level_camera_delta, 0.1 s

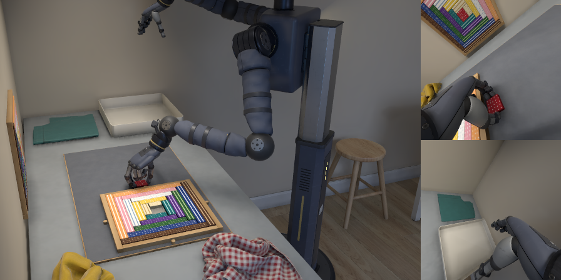R -243 374 1953, 0 100 0, -88 0 47, 96, tips 15 -12 123, 21 106 124, 4 106 125, -13 107 122, -28 104 102. L -230 778 1400, -1 100 0, 90 0 43, 37, tips 15 -21 125, 24 -72 126, 7 -73 125, -10 -40 66, -21 -39 59. Base. Camera 804, 1 40 91, 100 -1 0

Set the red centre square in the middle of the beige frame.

L500499500500500500497t500497499i500500500m500501499r500500499l500500499 B500500500
